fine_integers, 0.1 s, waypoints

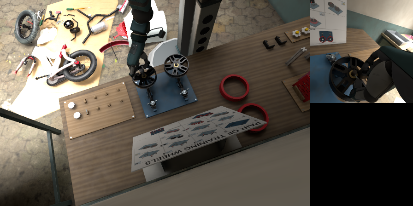R 353 388 109, -9 27 -96, 85 52 6, 17, tips 17 24 106, 17 70 108, 6 44 74. Base. Camera 386 806 825, -5 -34 -94, -94 33 -7
35336,38756,10895,-14237,-25486,-2824,1729,1717,2448,10641,1689,6976,10776,609,4379,7408,0,0,0

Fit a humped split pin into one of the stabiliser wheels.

35522,39001,10972,-12468,-27914,-1953,1767,1703,2428,10626,1689,6978,10770,593,4303,7315,90,0,-3
